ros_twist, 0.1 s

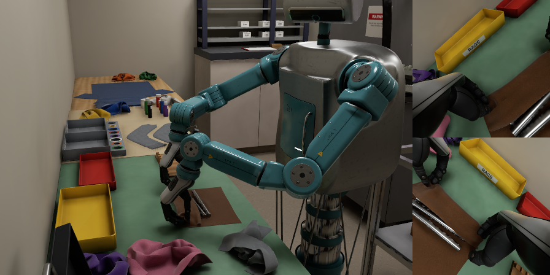R 482 -104 42, -42 7 -91, 91 2 -42, 40, tips 15 19 124, 21 74 125, 4 75 125. L 525 101 25, -34 -6 -94, -94 3 34, 7, tips 15 -37 124, 21 -59 126, 4 -58 126. Base. Camera 749 1102 589, -27 -91 -31, -96 28 0

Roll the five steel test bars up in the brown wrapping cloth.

right_twist: {linear: {x: 0.000, y: 0.000, z: 0.000}, angular: {x: 0.00, y: 0.00, z: 0.00}}
right_gripper: {position: 0.040}
right_thumb: {thumb_x: 0.000, thumb_y: 0.000, thumb_z: 0.000}
right_index: {index_x: 0.000, index_y: 0.000, index_z: 0.000}
right_middle: {middle_x: 0.000, middle_y: 0.000, middle_z: 0.000}
left_twist: {linear: {x: -0.002, y: -0.004, z: 0.012}, angular: {x: 0.00, y: 0.00, z: 0.00}}
left_gripper: {position: 0.015}
left_thumb: {thumb_x: 0.003, thumb_y: 0.057, thumb_z: 0.001}
left_index: {index_x: 0.002, index_y: -0.059, index_z: 0.004}
left_middle: {middle_x: 0.000, middle_y: -0.054, middle_z: 0.002}
cmd_vel: {linear: {x: 0.000, y: 0.000}, angular: {z: 0.00}}
